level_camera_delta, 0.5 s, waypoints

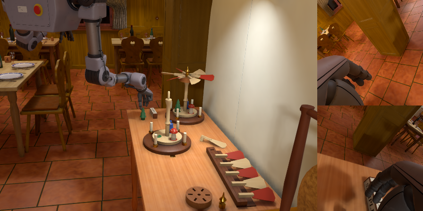R -81 614 1633, 0 100 0, 34 0 94, 49, tips 15 14 125, 23 80 126, 5 78 126, -11 40 66, -27 38 59. L -641 278 2012, 0 100 0, -41 0 -91, 96, tips 15 12 123, 26 -105 124, 5 -106 125, -16 -106 122, -40 -102 103. Base. Camera 1526, 1 35 94, 100 -3 0

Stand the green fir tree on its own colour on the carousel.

R499550499500500500462t500513500i498483500m500483500r500500500l500500500
